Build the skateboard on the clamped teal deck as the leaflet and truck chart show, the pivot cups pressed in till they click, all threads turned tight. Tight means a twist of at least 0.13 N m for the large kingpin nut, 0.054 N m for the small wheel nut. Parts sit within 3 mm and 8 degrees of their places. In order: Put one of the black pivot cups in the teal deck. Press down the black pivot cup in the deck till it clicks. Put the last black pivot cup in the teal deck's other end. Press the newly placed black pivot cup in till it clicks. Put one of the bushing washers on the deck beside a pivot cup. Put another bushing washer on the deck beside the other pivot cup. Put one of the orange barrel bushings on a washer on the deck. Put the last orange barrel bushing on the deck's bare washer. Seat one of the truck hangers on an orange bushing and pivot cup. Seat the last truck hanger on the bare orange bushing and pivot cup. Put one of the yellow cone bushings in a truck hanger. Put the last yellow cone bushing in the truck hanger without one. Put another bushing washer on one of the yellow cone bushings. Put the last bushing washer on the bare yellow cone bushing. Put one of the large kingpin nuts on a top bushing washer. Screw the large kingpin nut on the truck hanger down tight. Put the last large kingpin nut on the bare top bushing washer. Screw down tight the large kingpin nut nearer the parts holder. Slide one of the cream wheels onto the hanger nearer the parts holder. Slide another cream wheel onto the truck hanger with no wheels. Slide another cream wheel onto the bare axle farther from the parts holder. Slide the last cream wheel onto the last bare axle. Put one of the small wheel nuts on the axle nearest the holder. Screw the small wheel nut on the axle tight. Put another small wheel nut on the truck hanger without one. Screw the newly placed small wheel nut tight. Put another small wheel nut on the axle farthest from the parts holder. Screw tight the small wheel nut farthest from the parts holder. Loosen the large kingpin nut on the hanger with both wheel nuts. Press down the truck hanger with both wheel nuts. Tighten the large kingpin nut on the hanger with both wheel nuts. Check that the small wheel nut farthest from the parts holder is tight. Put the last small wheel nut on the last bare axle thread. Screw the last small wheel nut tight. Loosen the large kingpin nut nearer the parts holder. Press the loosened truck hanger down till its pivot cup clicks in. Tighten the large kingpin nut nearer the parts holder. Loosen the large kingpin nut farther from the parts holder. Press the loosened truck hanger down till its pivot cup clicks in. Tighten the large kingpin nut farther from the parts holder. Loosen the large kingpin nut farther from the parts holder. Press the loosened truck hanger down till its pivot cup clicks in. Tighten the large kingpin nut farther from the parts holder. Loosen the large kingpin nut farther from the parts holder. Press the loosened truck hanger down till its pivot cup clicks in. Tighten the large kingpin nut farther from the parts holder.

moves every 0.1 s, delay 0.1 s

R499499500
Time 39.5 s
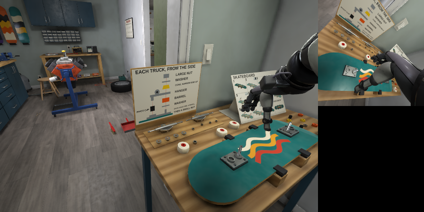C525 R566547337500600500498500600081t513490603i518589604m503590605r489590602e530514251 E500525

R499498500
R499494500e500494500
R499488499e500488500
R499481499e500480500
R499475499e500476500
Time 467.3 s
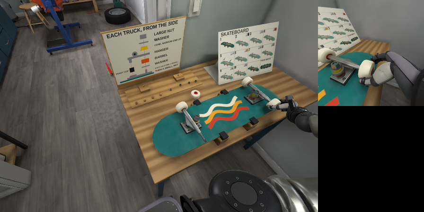C551 R636631358470568567591500541048t512509605i520569605m505569605r492536547e604562261 E475552

R498499500t501512499i499494500m500495499
Rt500504500i500498500m500498500
Rt500499500i500501500m500501500
Rt500498500i500502500m500502500
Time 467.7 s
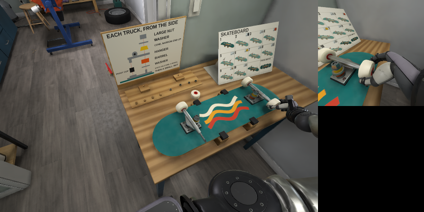C551 R636631358470568567591500541048t512509605i520570605m505569605r492536547e604562261 E475552

Rt500497500i500503500m500503500
Rt500496500i500504500m500504500
Rt500492500i500508500m500509500r500499504
Rm500507500
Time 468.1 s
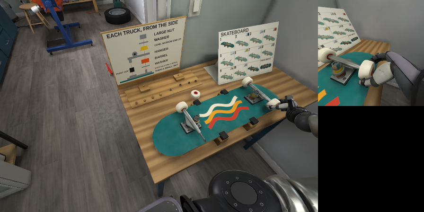C551 R636631358470568567591500541055t512506605i520573605m505572605r492536547e604562261 E475552

Rr500499504
Rr500499505
R499496500
R499481500
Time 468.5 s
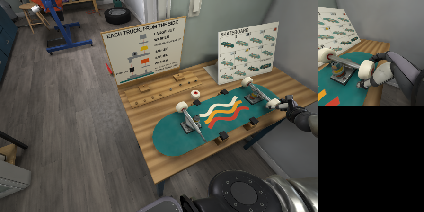C551 R636631358470568567591500541068t512499605i520579605m505579605r492534552e604562261 E475552

R499464500r500500502
R496458501500499500500
R490464504500496500500
R478478511500491500500
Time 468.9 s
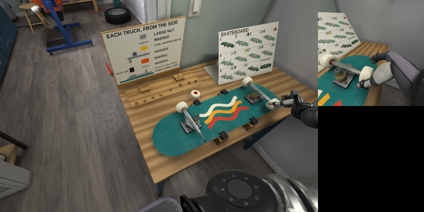C551 R636623358470568567591500541069t512498605i520580605m505579605r492534555e602555261 E475552

R466490518500486500500
R453499525500480499500
R443503530500476499500
R437507533500473499500
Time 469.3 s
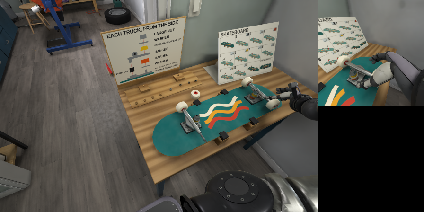C551 R627617363461568562585500553069t512498605i520580605m505579605r492534556e602553262 E475552

R436509533499473499500
R437514533499473499500
R438519532500474499500
R438523532500474499500
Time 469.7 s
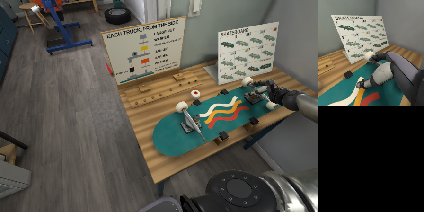C551 R606621373445569547565500576069t512498605i520580605m505579605r492534556e602560268 E475552

R438525532500474499500
R438525532500474499500
R438525532500475499500
R441524531500476499500
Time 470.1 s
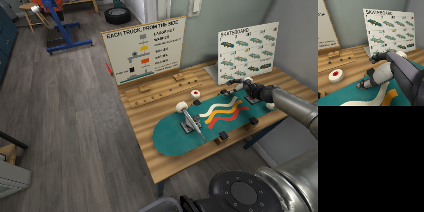C551 R585629383434570528539500592069t512498605i520580605m505579605r492534556e600571281 E475552

R445524528500478499500
R457528521500483499500
R470530514500488500500
R484524507
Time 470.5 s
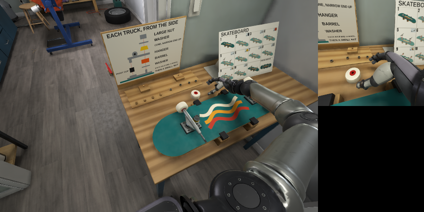C551 R567638392430571510514500599069t512498605i520580605m505579605r492534556e590579296 E475552

R492513503500497500500
hold
R499499499
hold
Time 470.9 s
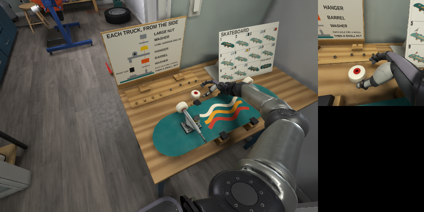C551 R563644394429571506508500600069t512498605i520580605m505579605r492534556e585583301 E475552

hold
R493506499
R487512498
R482517498
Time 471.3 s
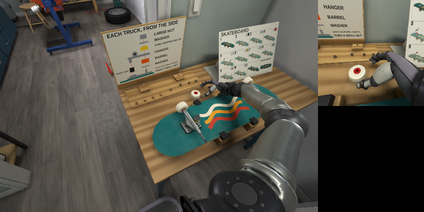C551 R562645394429571506508500600069t512498605i520580605m505579605r492534556e586583301 E475552

R482516499
R483515500
R485514501
R489510500
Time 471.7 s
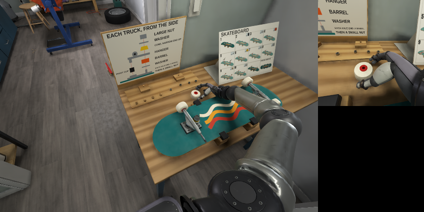C551 R557651394429571506508500600069t512498605i520580605m505579605r492534556e584585302 E475552

hold
hold
hold
hold
Rt501504500i500495500m500495500
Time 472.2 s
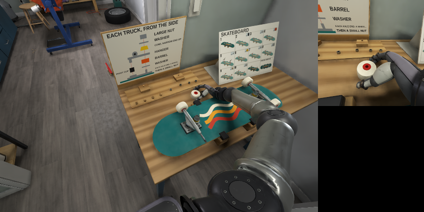C551 R555653394429571506508500600069t512498605i520580605m505579605r492534556e583587303 E475552

R498499500
Ri500495500
Rt500503500i500495500m500495500
R499499499t500504500i500495500m500495500
Ri500495500m500495500
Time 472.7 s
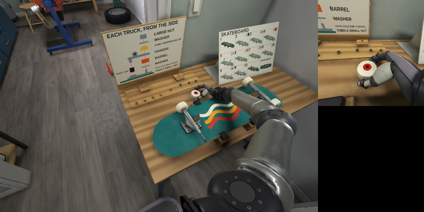C551 R554653394429571506508500600059t513503605i520574605m505574606r492534556e582587303 E475552

Rt500504500i500495500m500495500
Rt500504500i500495500m500495500
Rt500499500i500495500m500500499
Rt500504500i500499500m500498499
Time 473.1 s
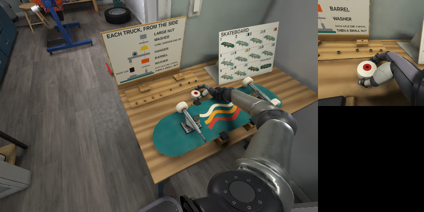C551 R554653394429571506508500600051t513505605i520568605m505569606r492534556e582587303 E475552

Rt500511500i500497500m500496499r500500498
Rt501517499i499495500m500493499
R499495499t501515499i499494499r500500497
R499489499t501515499i499492499m500492499
R499479499r500500498
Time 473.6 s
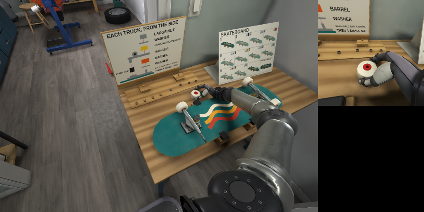C551 R554653394429571506508500600049t513507605i520568605m505568605r492534553e583587303 E475552

R500469500r500500498
R500460499r500500498
R500454499
R500450499r500500498
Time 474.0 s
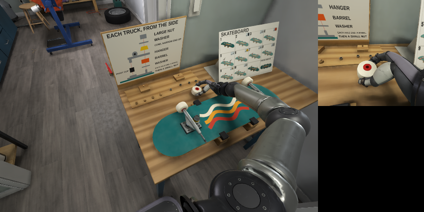C551 R554643394430571506508500600048t513507605i520568605m505568605r492534551e586582301 E475552

R500449499
R499457499
R499473499r500501498
hold
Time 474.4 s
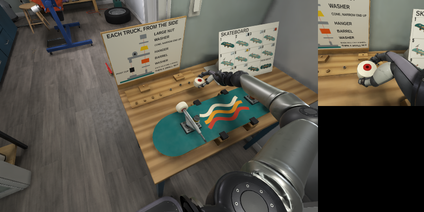C551 R554628394430571506508500600048t513507605i520568605m505568605r492534549e590576297 E475552

R499496499
hold
R499498499r499501499
B500499500
B500491500
B500477500
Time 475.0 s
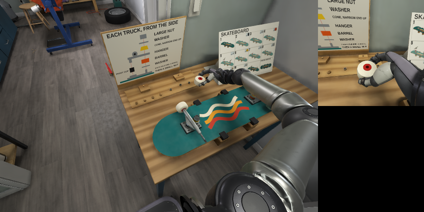C551 R554626394429571506508500600048t513507605i520568605m505568605r491536547e591575297 E475552

B500462499
B499450499
B499443499
B500443499
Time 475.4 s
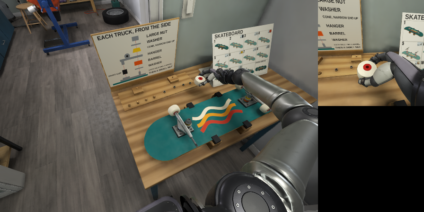C551 R555626394430571506508500600048t513507605i520568605m505568605r491536547e591575297 E475552

B500449498
B500460499
B500475500
hold
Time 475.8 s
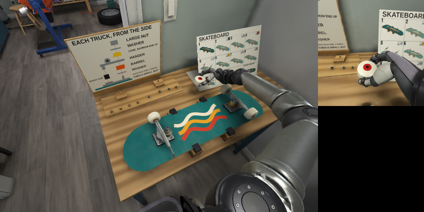C551 R554626393429570506508500600048t513507605i520568605m505568605r491536547e589575296 E475552

hold
hold
hold
hold
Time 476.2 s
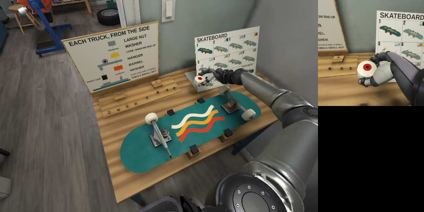C551 R554625394430571506508500600048t513507605i520568605m505568605r491536547e591575297 E475552

hold
hold
hold
hold
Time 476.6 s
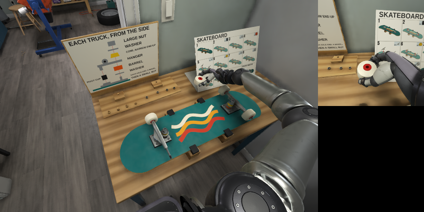C551 R554626394429571506508500600048t513507605i520568605m505568605r491536547e590575297 E475552

hold
R494497487495489496500
R488495474491477492500
R482493463487469487500t500514498i500493499m500492498
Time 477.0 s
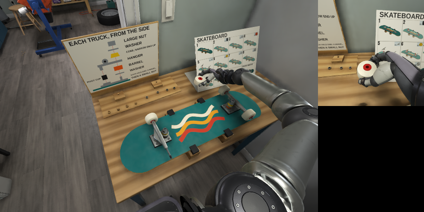C551 R554626393430571503506501600048t513507605i520568605m505568605r491536547e590575297 E475552

R480493456486466484500
R477493451486467481500
R476493446487468479500
R474493442488471476500
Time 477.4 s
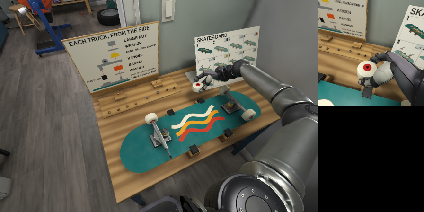C551 R548624379447579470472517594048t512507604i520567605m505568605r491536547e590573298 E475552

R473492439490475474500
R473492436492481472500
R473492435493486472500
R473493434494493471500
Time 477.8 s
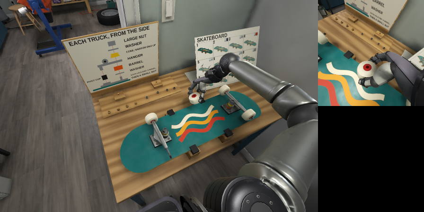C551 R541622358483584449454539579048t512507604i520567605m505568605r491536547e592571295 E475552

R473493434494498471500
R473494434494505471500
R473494434494511471500
R474494436493518472500
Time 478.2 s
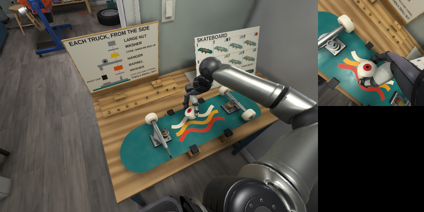C551 R534620337513581443466558574048t512507604i520567605m505568605r491536547e592571295 E475552

R475494437492523473500e481495524
R477495441491527475500e478495525
R479496444490530476500
R482497448489532479500t501515499
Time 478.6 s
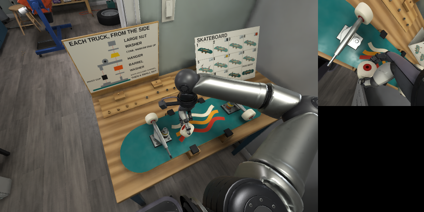C551 R526618316522570432503569572048t512507604i520567605m505568605r491536547e587569301 E475552

R484498451488534481500
R486501455488535484500
R487504460488534486500
R490511468490528489500
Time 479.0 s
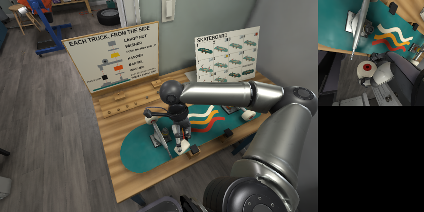C551 R520617299508557418543572555048t513507604i520567605m505568605r491536547e581567307 E475552

R493519477492520493500
R496533485494513496500
R497541491496509498500
R498534495
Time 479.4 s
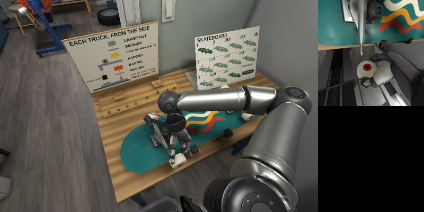C551 R517623290490549413562571533048t513507604i520567605m505568605r491536547e580569308 E475552

hold
hold
hold
hold
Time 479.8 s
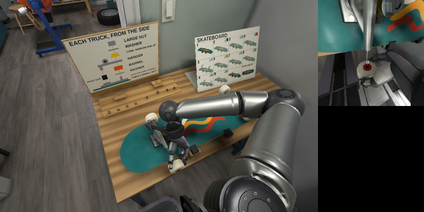C551 R517631289487547413564571529048t513507604i520567605m505568605r491536547e579572309 E475552

R496500505e497503503
R494500509499500499500
R493500509
R495500506
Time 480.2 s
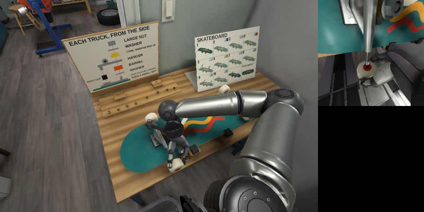C551 R516631290487547413565571529048t513507604i520567605m505568605r491536547e578572310 E475552

R496500505t502515499
R497499506
R497499505
hold
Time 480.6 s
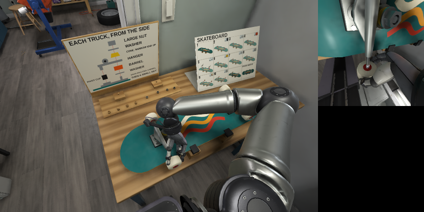C551 R515631293487547413565571528048t513507604i520567605m505567605r491536547e576572311 E475552

hold
hold
hold
R497500505
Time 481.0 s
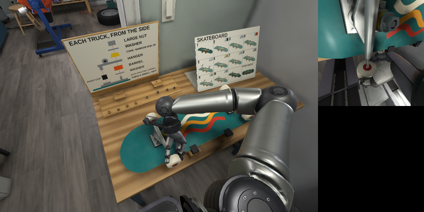C551 R514631293487547413565571528048t514507604i520567605m505567605r491536547e576572311 E475552

R494500510
R492499514
R492499516
R492499516t499515499
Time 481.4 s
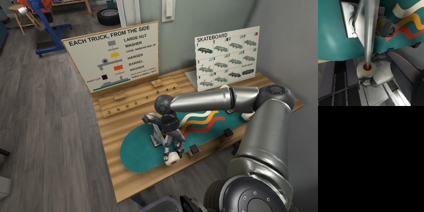C551 R513631296487547413565571528048t514507604i520567605m505567605r491536547e574571312 E475552

R492500515
R494500510
hold
hold
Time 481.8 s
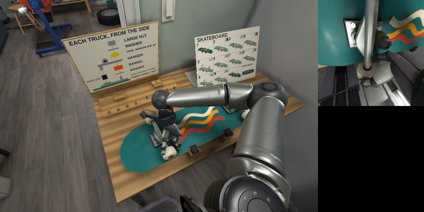C551 R511631301487547412565571528048t513507604i520567605m505567605r491536547e571571314 E475552

R499499500
hold
hold
Rt501508500i499497500m500496499
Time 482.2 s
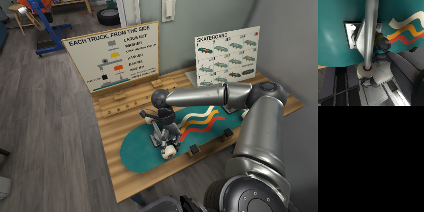C551 R511631302487547413565571528048t513507604i520567605m505567605r491536547e571571315 E475552

Rt501500500i500499500m500499500
Rt500498500i500502500m500501500
Rt500497500i500503500m500503500
Rt500497500i500504500m500504500
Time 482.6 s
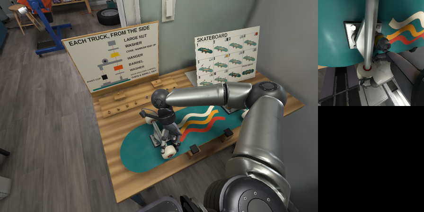C551 R511631302487547413565571528052t513505604i520569605m505569605r491536547e570571315 E475552

Rt500493500i500509500m500509500r500499502
Rt500495500i500509500m500509500r500498505
Rr501498506
Rr501499505
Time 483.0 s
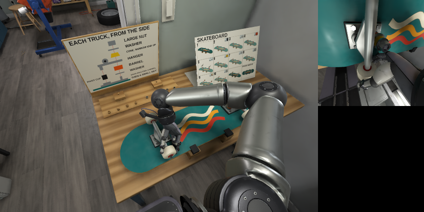C551 R510631302487547413565571528066t513499604i520578605m505578605r491534550e571571315 E475552

Rr500500504
R505494501r500500503
R514484506
R521475509
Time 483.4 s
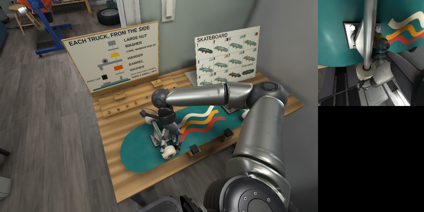C551 R511631302487547413565571528068t513498604i520579605m505579605r491534555e571571314 E475552

R522471509
R517467507e516495488
R509461504e510495492
R503464502
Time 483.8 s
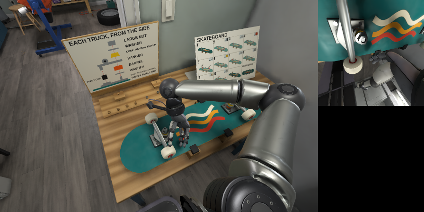C551 R518621305487547413565571528068t513498604i520579605m505579605r492534555e577568310 E475552

R500476500
hold
hold
hold
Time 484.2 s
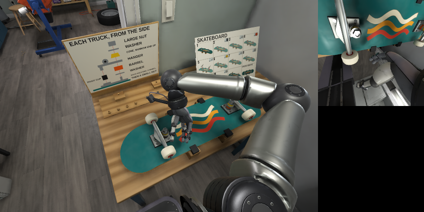C551 R519614306487547413565571528068t513498604i520579605m505579605r492534555e578567309 E475552

hold
Ri500501500
Rt500498500i498503500m499490499
Rt500495500i495507500m499468485
Rt500492499i494508499m499461469
Rt500493499i494506499m500468464
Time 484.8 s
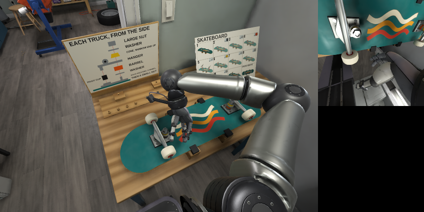C551 R518614306487547413565571528064t513495604i517585605m504559598r492534555e578567309 E475552

Rm501486474
hold
Ri500501500m501498494
Rm500500495
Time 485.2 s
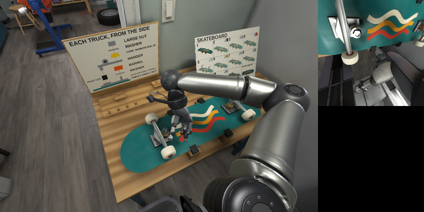C551 R518614306487547413565571528061t512490603i512588604m505537567r492534555e578567309 E475552

B500496500
B500484500
B499468501
R504500501 B498455501
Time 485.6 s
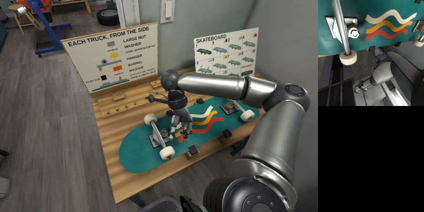C551 R519614306487547413565570528061t513489603i513588604m505537562r492534555e579567309 E475552

B498450501
B499454500
B499466500
B500483500
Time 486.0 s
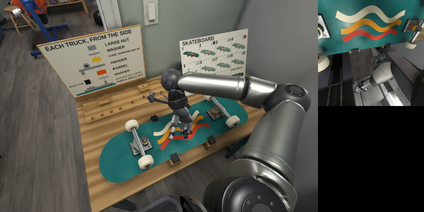C551 R518614305487547412565571528061t513489603i513588604m505537562r492534555e575567308 E475552

hold
hold
hold
hold
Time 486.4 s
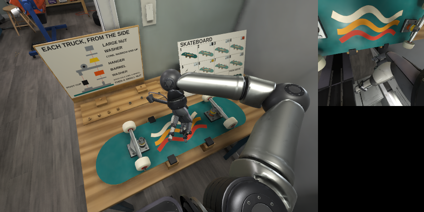C551 R518614305487547413565570528061t513489603i513588604m505537562r492534555e579567309 E475552

hold
hold
hold
R493501504502487501500t500502501i500497501e489491508
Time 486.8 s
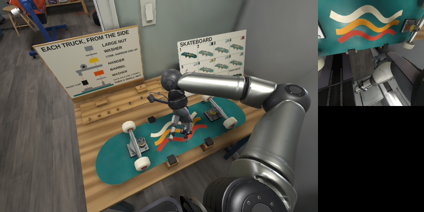C551 R519614305487547413565571528061t513489603i513588604m505537562r492534555e578567309 E475552

R489502509504475503500t500510501i500489501e478480514
R485503513506465505500t500511501i500488501e469471517
R483503514507462506500t500512501i500488500e466469515
R484503514507461506500i499490499e468468511
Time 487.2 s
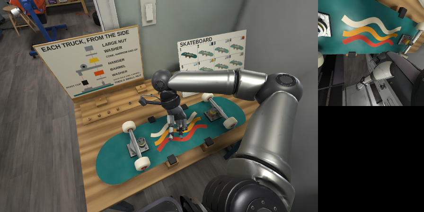C551 R516615308509550414552571547047t512497604i513577606m505537562r492534555e573562312 E475552

R485502514506461506500i499489500e472474508
R485502514506462507500t500503498i500488500e477483506
R484503514506462508500t500507499i500488500e482491505
R484503513506461508500t500509500i500495500e487495504
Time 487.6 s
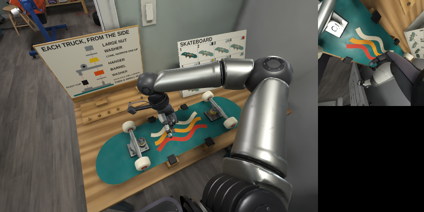C551 R512616314540558429520570568033t513505605i512564605m505537562r492534555e563553316 E475552

R484504513505461509500t500510500i500495500e491497503
R484504513505461509500t500511500e495499502
R484504514504462509500t500502499i501496499e499500501
R484503514504462510500t501513497i502484496m500500499r500500498e501503500
